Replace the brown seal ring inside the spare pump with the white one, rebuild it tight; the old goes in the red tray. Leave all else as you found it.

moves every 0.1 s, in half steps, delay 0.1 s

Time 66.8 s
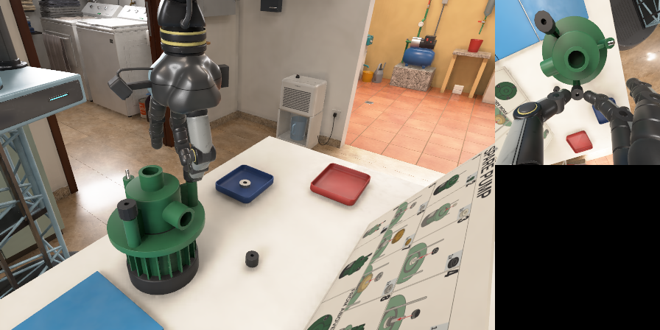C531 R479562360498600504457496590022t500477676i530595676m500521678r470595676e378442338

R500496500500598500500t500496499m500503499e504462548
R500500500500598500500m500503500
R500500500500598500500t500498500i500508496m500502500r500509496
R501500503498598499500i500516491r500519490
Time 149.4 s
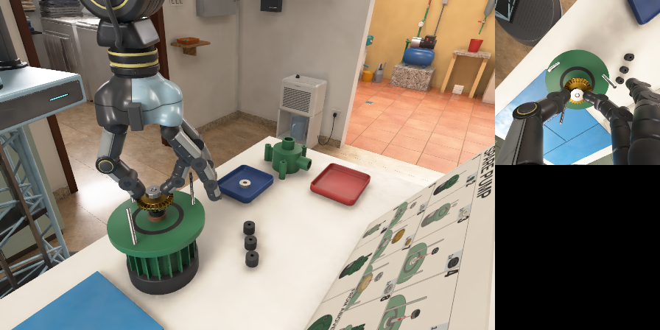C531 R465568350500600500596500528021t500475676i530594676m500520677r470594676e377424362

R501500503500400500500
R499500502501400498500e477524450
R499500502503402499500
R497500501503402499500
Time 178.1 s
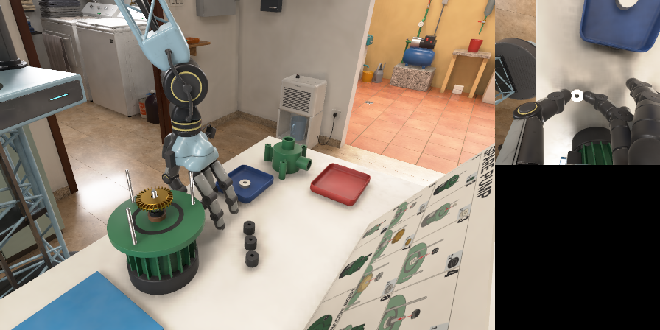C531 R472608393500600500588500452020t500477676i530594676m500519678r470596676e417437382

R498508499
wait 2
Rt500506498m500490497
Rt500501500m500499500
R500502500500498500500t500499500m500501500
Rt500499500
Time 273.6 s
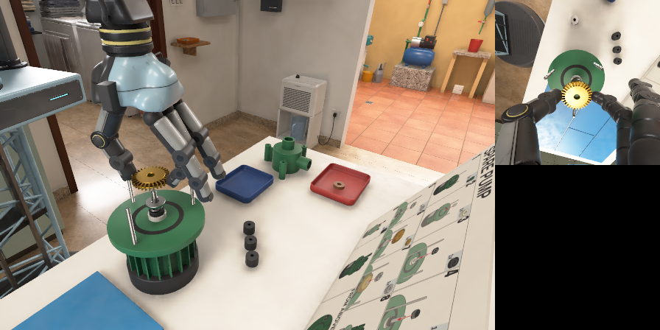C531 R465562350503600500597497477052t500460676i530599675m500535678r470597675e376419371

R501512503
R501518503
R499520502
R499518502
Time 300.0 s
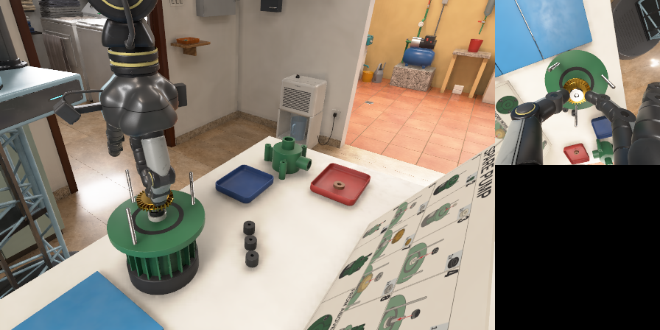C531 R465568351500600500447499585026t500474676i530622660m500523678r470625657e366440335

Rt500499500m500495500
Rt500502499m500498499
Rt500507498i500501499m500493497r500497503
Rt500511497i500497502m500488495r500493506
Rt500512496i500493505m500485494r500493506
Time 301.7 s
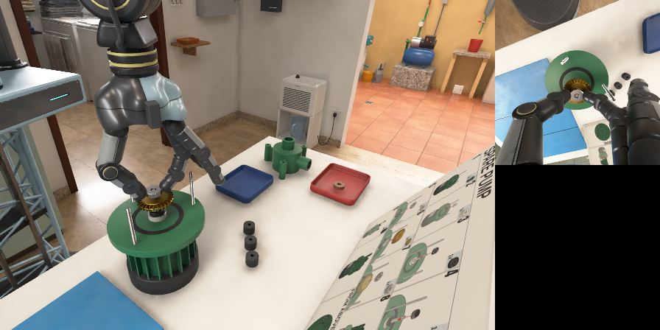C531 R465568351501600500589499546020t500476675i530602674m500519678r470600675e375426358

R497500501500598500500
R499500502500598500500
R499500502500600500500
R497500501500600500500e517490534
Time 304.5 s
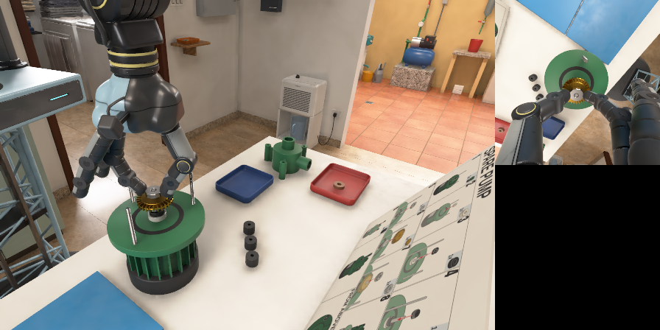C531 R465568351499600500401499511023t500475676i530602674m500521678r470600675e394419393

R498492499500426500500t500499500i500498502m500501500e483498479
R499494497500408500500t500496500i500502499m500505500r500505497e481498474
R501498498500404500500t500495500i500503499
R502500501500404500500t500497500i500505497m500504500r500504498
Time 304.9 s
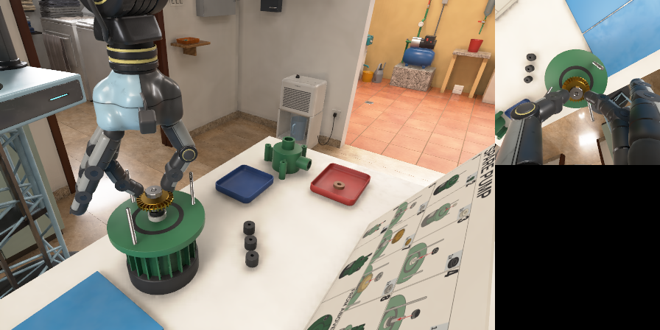C531 R465567351499600499409499458027t500473676i530602674m500523678r470602674e391418390

R500500500500404500500i500511492m500503500r500511493
R499500497502402501500i500516488r500514491
R501500498502404501500i500513490e482502467
R502500501501404498500i500511492r500510492
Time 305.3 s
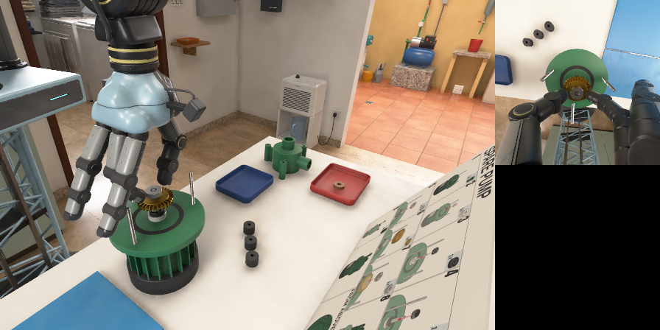C531 R465567351499600499458499409033t500471676i530610669m500527678r470614666e388418386

R500500500501404498500r500508493
R500498500502404501500i500513489r500507494
R500500500502404501500i500509492
R500500500500404500500i500505496
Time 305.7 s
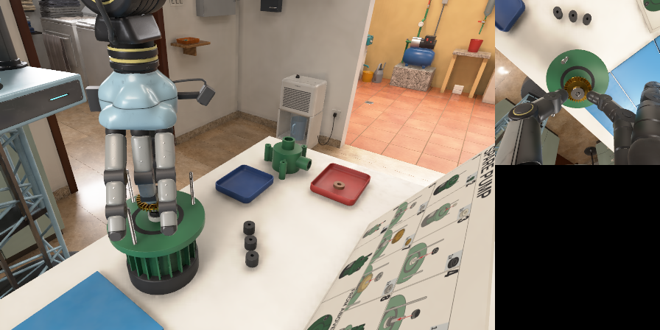C531 R465567351500600499527499404033t500471676i530620661m500527678r470624658e385419380

R500500500500404500500i500505496e481506465
R502500501502404501500
R501500498502404501500i500502498
R500500500503404499500
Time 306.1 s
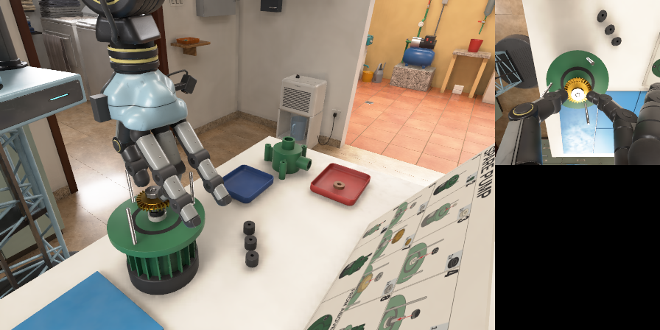C531 R465567351500600499583499444033t500471676i530624658m500527678r470625657e382420373

R499500502501404498500
R500500500500404500500e480514458
R500500500500404500500i500503497
R500500500502404501500
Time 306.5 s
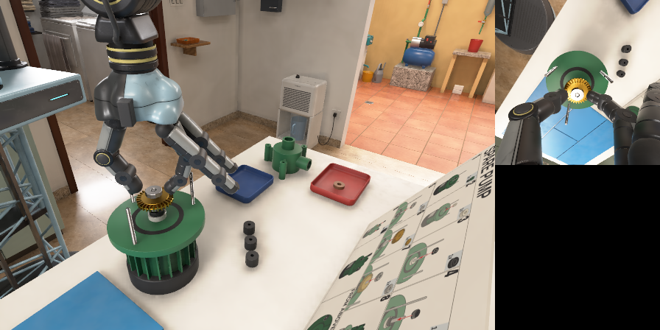C531 R465567351501600500599499512033t500471676i530622659m500527678r470625657e378423365

R499500502502404501500
R500500500500404500500
R498500499500404500500e481524451
R500500500500404500500
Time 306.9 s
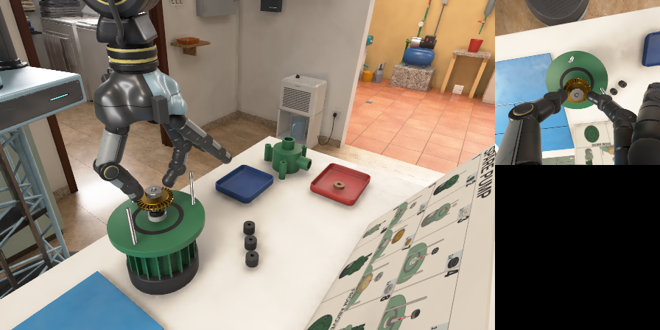C531 R465567351500600500568499573033t500471676i530622659m500527678r470625657e374426357

R500500500502404501500
R499502502502404501500
R500502500500404500500e481534447
R500504500501404498500
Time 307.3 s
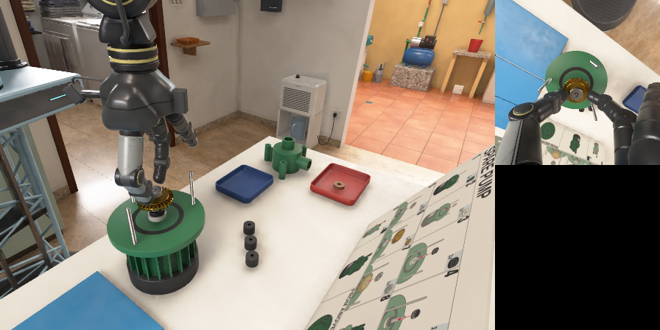C531 R465567351500600501504499600033t500471676i530622659m500527678r470625657e370432346

R500508500500410500500
R500506500500444500500
R500504500500480500500
hold
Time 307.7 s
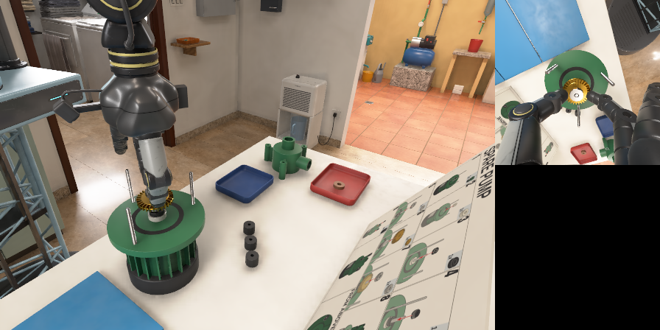C531 R465568351500600501454499589033t500471676i530622659m500527678r470625657e367439337

R499500502
hold
hold
Rt500503500i500502498m500496500
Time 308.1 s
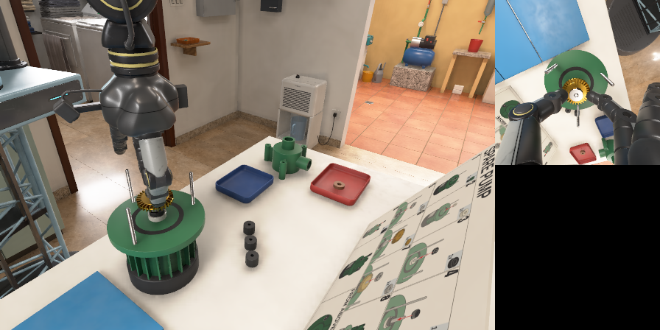C531 R465568351500600501454499589033t500471676i530622659m500527678r470625657e367439337

Rt500505500m500495500
Rm500495500
Rt500499500m500495500
Rt500499500m500495500
R500500500m500495500
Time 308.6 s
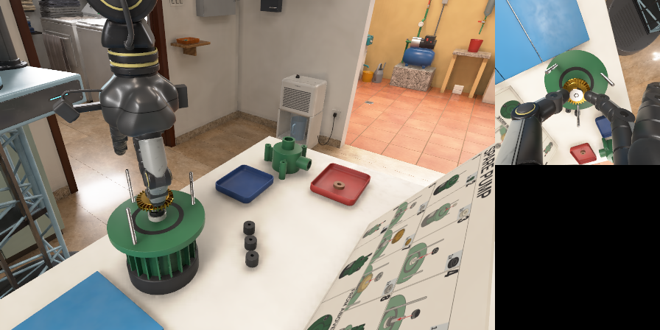C531 R465568351500600501454499589026t500473676i530621660m500522678r470625657e367439337

Rt500502499m500498499
Rt500507498i500501499m500492497r500498502
Rt500510497i500497502m500486494r500494505
Rt500511497i500493505m500484494r500491508
R500500500500520500500i500493506m500484494r500492507
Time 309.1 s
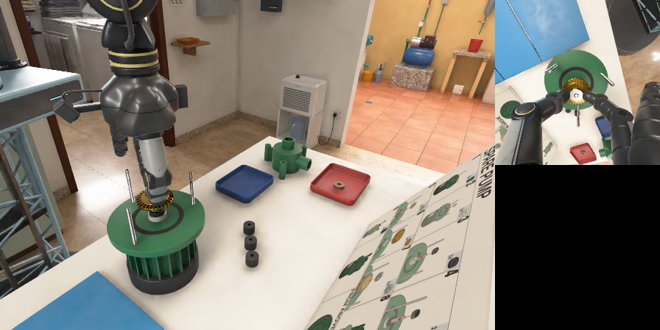C531 R465568351500600501454499589022t500474675i530617663m500519678r470621660e367439337

R500500500500558500500i500495503r500492506
R500498500500588500500i500498501r500492506e514468542
R500500500500598500500i500497502m500484494r500494504
R500500500500598500500i500493504
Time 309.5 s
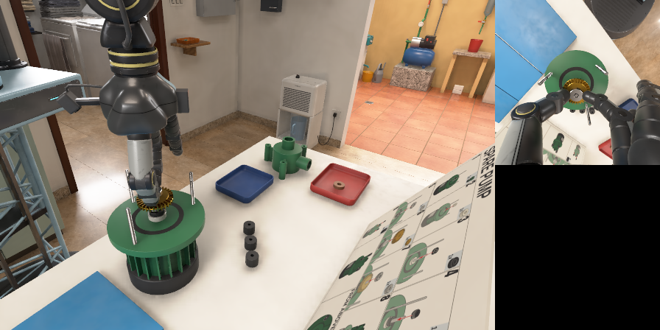C531 R465568351500600501498499600021t500475675i530609669m500519678r470609669e369435342

R500500500500598500500
R498500499500598500500e517474548
R498500499500598500500i500496502r500503498
R498500499500596500500i500495502
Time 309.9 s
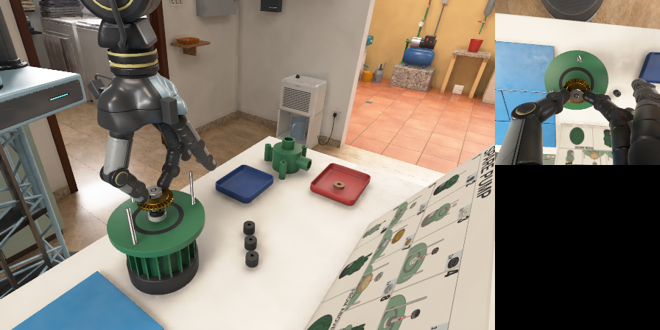C531 R465568351501600501564499577021t500475675i530603673m500519678r470604673e373428352

R497500501500596500500
R497500501499598502500i500496502e518482542
R497500501499598502500i500496502
R497500501500598500500
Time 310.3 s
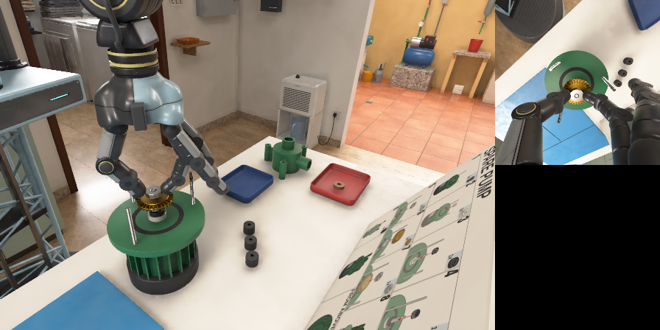C531 R466568351501600500599499517021t500475675i530597675m500520678r470604673e377424362

R497500501500596500500
R497500501500596500500
R497500501499598502500
R496500503499598502500e514492531
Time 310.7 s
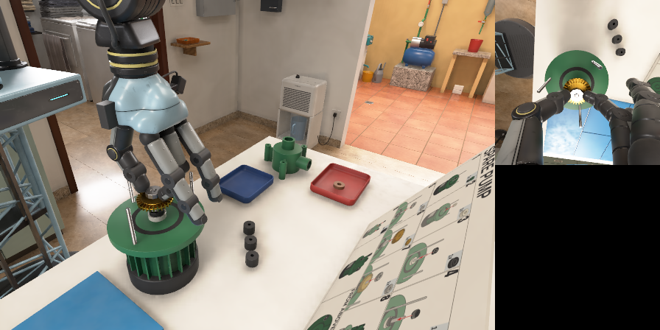C531 R466568350501600500586499448021t500475675i530595676m500520678r470604673e381421370

R496500503500596500500
R496500503500596500500
R496500503500598500500
R498502504499598502500
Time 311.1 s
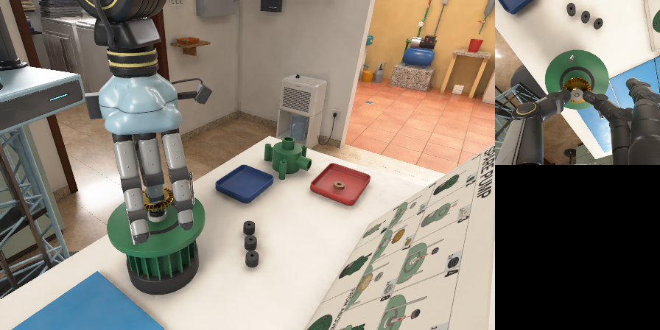C531 R465568350501600499531499405020t500477675i530595676m500520678r470604673e384420377

R496502503499598502500
R498502504499598502500e515498525
R498502504500598500500
R498504504500596500500
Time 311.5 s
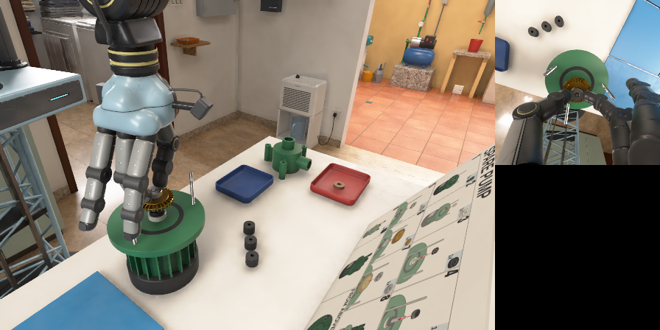C531 R465568350500600499461499408018t500478675i530595676m500519678r470604673e388419383

R498504504499596502500t500504499m500487496
R498504504499598502500t500501500i500505498m500495498r500506496
R499504502499598502500i500509495m500494498r500509494
R501506503500576500500t500501500i500511494r500510493
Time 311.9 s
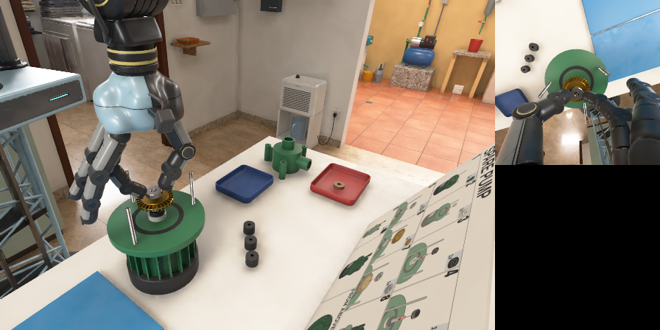C531 R465567351499600500410499455018t500477675i530597676m500518677r470606672e391419389

R500506500500540500500i500510494r500508494
Rt500502500i500508496m500494499r500505496
Ri500505497r500504497
Rt500503499m500495499
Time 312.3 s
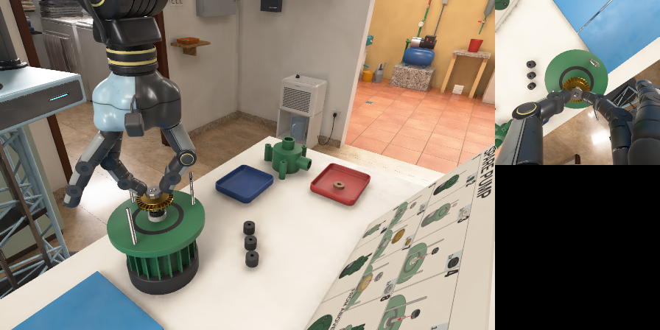C531 R465567351500600500402500481018t500476675i530610669m500517677r470612667e392418392

R501506503499514502500
R501506503499542502500e509502504
R501506503500546500500
R499506502500526500500
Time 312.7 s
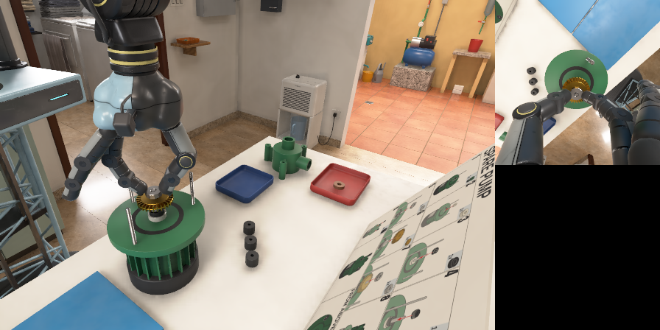C531 R465567351499600500400499500018t500477675i530610668m500518677r470616665e393419393

hold
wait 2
Rt500501499m500497499
R499506502502498501500t500501500m500500501
Rt500499500m500501500
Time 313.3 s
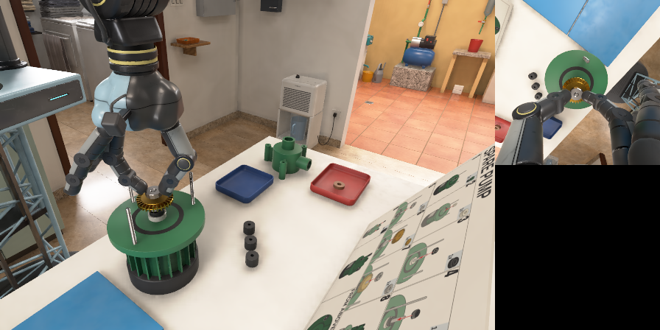C531 R465567351500600499400500506018t500476675i530610668m500518677r470616665e393418393

hold
R500506500500498500500t500499500m500501500
R500504500t500498500m500501500
R500494500t500494500i500501499m500505500
R499482502500500500500t500489500i500507495m500512500r500504496
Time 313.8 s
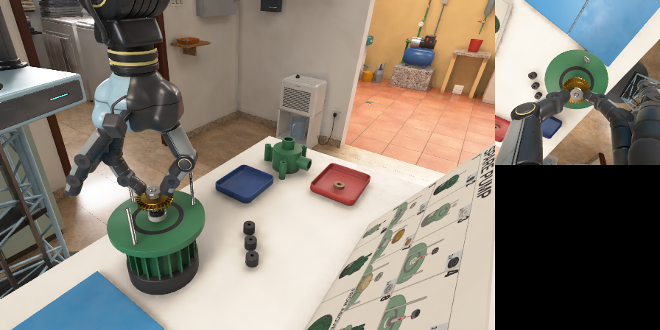C531 R465567351500600500400500506023t500474675i530610668m500520678r470616665e393419393

R499462502t500487500i500511492m500515500r500506495
R502450505500496500500t500487500i500511492m500514500r500505496
R515452520501480503500t500488500i500508494m500512500r500505496
R532464541501458503500t500488500i500504496m500511500r500505495
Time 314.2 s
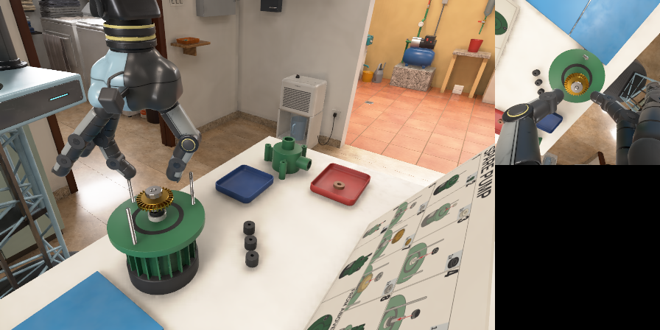C531 R465559352500600500400500504051t500461675i530621660m500536678r470620661e389416395

R549476565500434500500t500488501i500502498m500511501r500504496
R560484583500418500500t500487501i500502498m500512501r500504496
R567494593500410500500t500487500i500503497m500512500
R571500595500406500500t500488500i500505496m500511500
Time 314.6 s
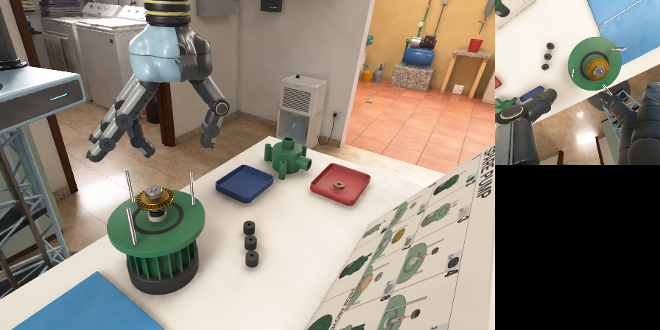C531 R476554366499600499411499455078t500448676i530622660m500549679r470620661e389416398

R570506596502406501500t500493500e533516496
R570508596502406501500t500497500i500503497m500504500
R571512595500406500500
R570514596501406498500
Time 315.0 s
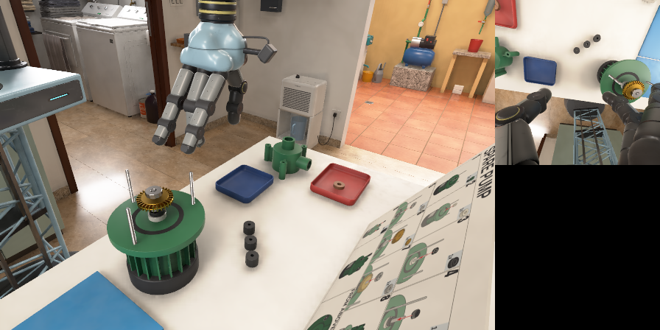C531 R490556386499600498460498408095t500440676i530625657m500558678r470621661e396419398

R570516596501406498500r500505496
R569520594503406499500
R570524596503406499500e559540488
R568526596501406498500r500501499e562546489
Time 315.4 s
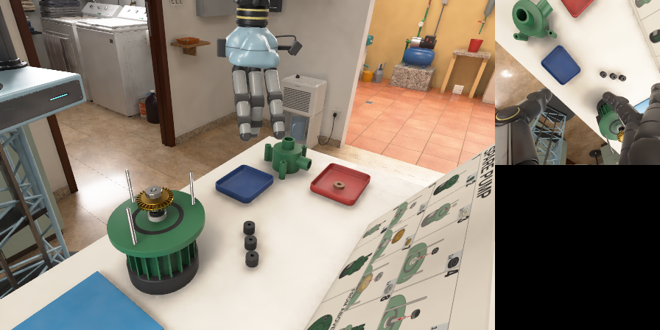C531 R505559406500600498528498404095t500440676i530625657m500558678r470624657e407425399

R569530594501406498500e565552493
R571534595501406498500e570558497
R571540595501406498500e573566499
R567546593501408498500
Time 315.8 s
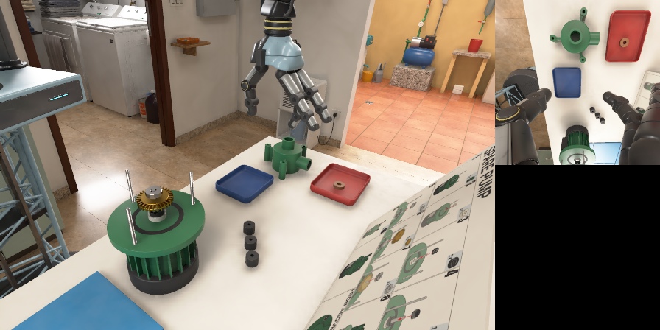C531 R520566426501600498583498444095t500440676i530625657m500558678r470625657e422436397

R561556586501416498500
R556562575501426498500
R540560552501448498500
R522552532501468498500
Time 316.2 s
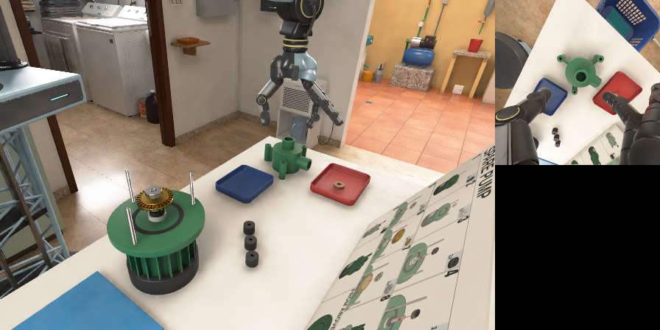C531 R532577444502600499600498500095t500440676i530625657m500558678r470625657e437452399

R509538513501486498500
R503522504
R500510500501500498500
hold
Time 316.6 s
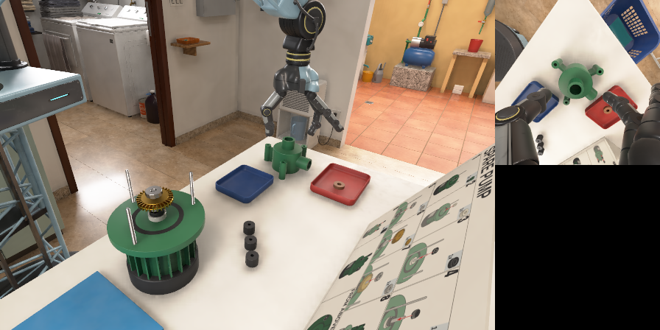C531 R534584446502600500600498510095t500440676i530625657m500558678r470625657e443459400

hold
hold
R500512500
R499526502500498500500
R499544502e514522493
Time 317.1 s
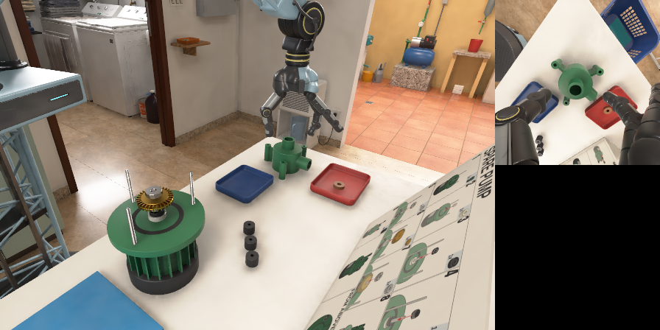C531 R534585446503600500600497510095t500440676i530625657m500558678r470625657e443459400

R500552500
R499554497
R500546500
R499534502501500498500
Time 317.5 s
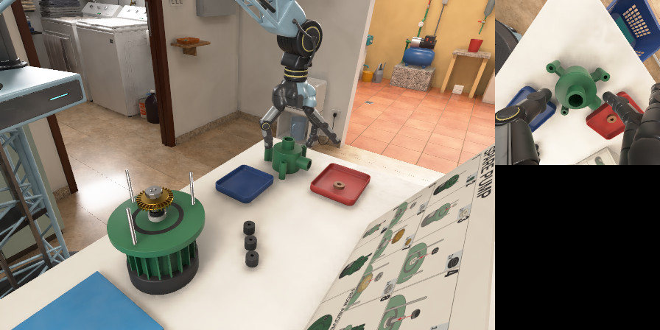C531 R534595446502600500599498511095t500440676i530625657m500558678r470625657e446464400

R500522500
R501510498
hold
hold
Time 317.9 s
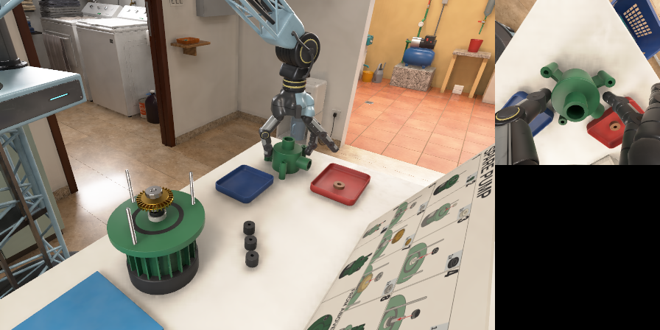C531 R534601447503600500599497511095t500440676i530625657m500558678r470625657e448467400

R498500499
Rt500501500m500499500
Rt500505500m500496500
hold
Rm500496500
Rm500495500
Rt500497500
Rm500495500
Rm500495500
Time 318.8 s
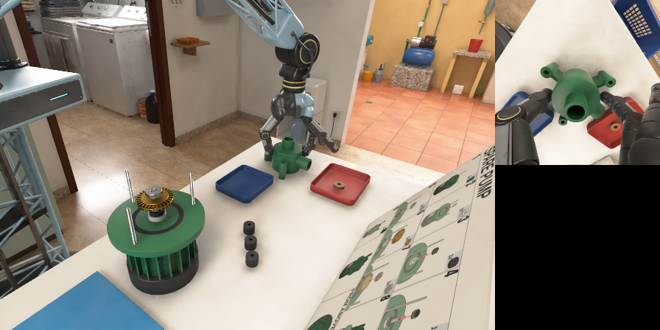C531 R534601447503600500599497511086t500442676i530625657m500551678r470625657e448467400

Rm500495500
Rm500495500
Rt500501500m500499500
Rt500508500i500497502m500490499r500498502
Rt500518499i500493506m500475495r500494505
Rt500527497i500493506m500461489r500493506
R498498499t500528496i500492506m500458487r500493506
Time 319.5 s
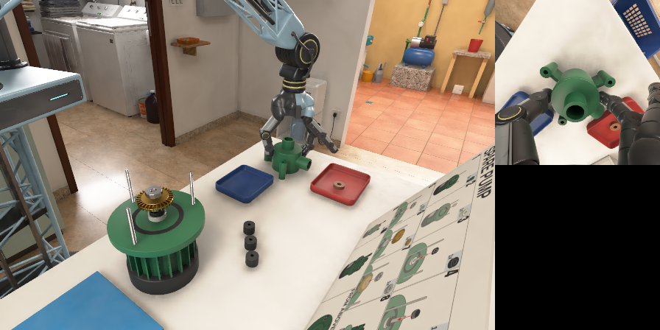C531 R534601447503600500599497511078t500444676i530621660m500545678r470621660e448467400

R500490500t500530495i500492506m500456486r500492506
R500482500i500492506r500492506
R500470500i500492505r500492506
R499460497i500492505r500492505
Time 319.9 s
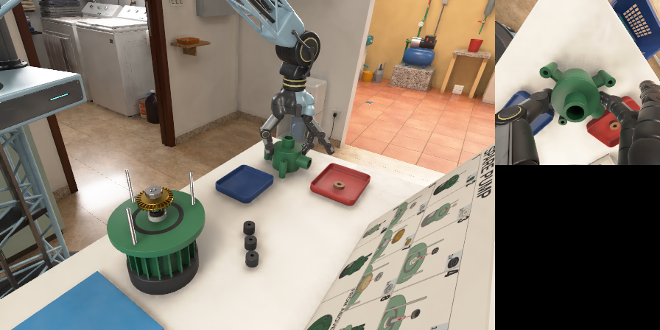C531 R534599447503600500599497511076t500445676i530612667m500545678r470612667e447466400

R495438491i500492505
R486420482i500492505r500497502
R474406466i500492504r500496502e453442469
R462408449
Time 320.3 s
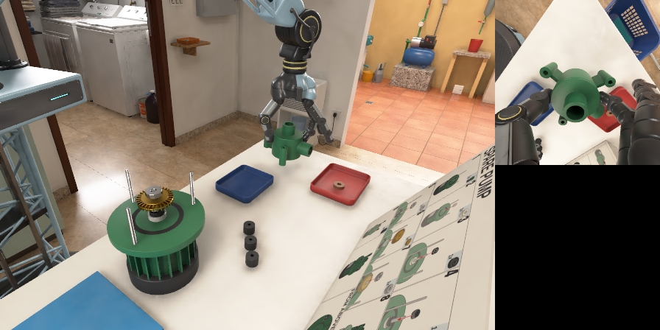C531 R532586444503600500599497511076t500445676i530602673m500545678r470606671e443459399

R454416432i500495502r500497501
R448424427i500496502r500497502
R443432423r500496502
R441438418
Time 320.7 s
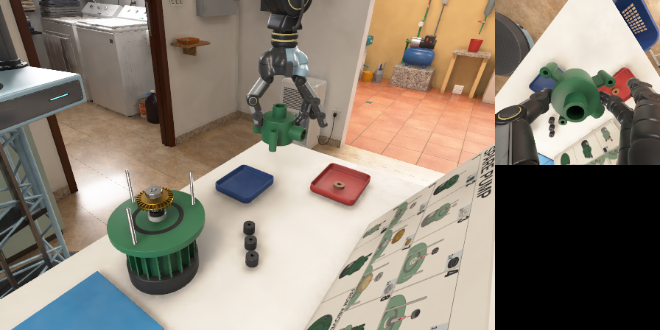C531 R523570431504600500599496511076t500445676i530595676m500545678r470602674e429446391

R439446414e428452455
R437450413
R436456411501502503500r500498501
R436458411
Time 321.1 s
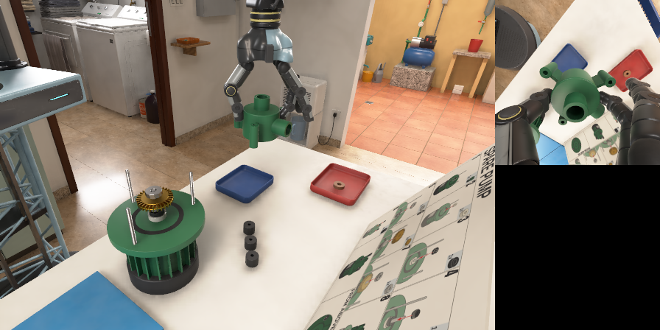C531 R510559413504600500599496511076t500445676i530594677m500545678r470598675e414434382

R434462410
R435466408
R434468410e429470478
R435472408
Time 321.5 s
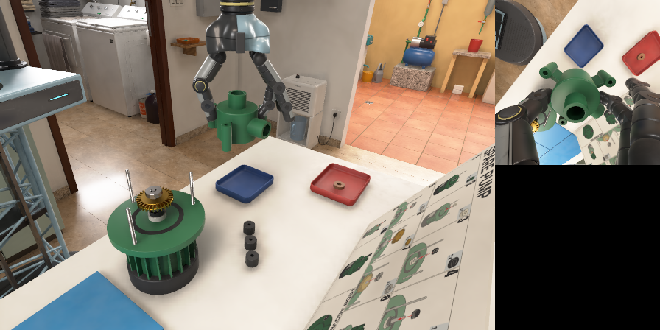C531 R496552394504600501599496510076t500445676i530594677m500545678r470596676e397425378

R433476407
R433478407
R432482409
R433486407
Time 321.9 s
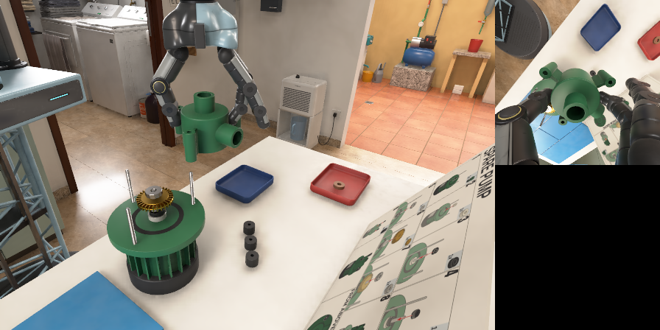C531 R483548375504600501599496510076t500445676i530594677m500545678r470596676e382420375

R435494408e449490485
R438500411
R448510427
R462516449
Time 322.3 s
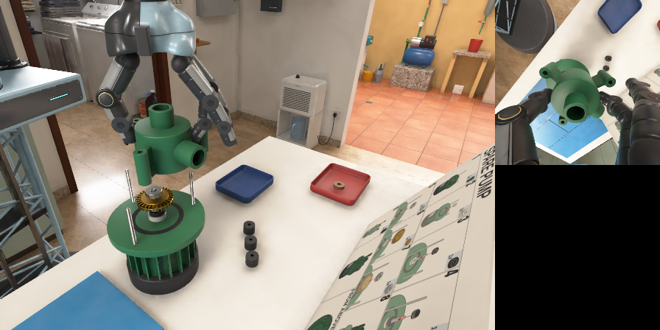C531 R469547356503600501599497510076t500445676i530594677m500545678r470596676e371417373

R480518473
R491512487499502502500
R497504496
hold
